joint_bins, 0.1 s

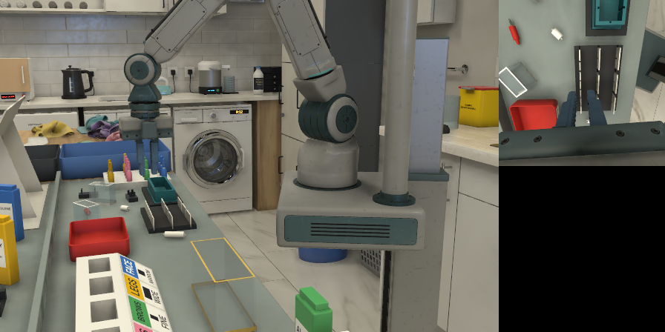R joints -42 21 -29 118 14 44 67, 467 129 121, 0 -1 -100, -88 -47 0, 16. Torso joints 537. Base. Camera 110 1258 381, 11 -97 -21, -99 -11 -1

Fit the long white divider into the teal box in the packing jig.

129 132 130 130 132 123 127 36 128 128 128 128
